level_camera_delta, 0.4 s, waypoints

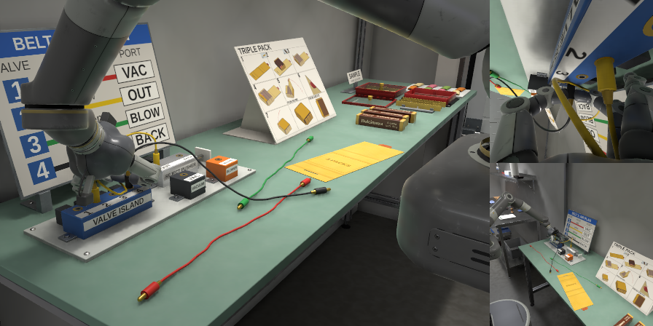R -221 344 860, 18 68 71, -97 0 24, 7, tips 0 -17 156, 30 101 174, 0 13 159, -30 95 176. Camera 406, 0 34 94, 100 -1 0

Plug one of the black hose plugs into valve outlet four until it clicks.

R499500500500500499493t500519489i500500500m500470479r500499500
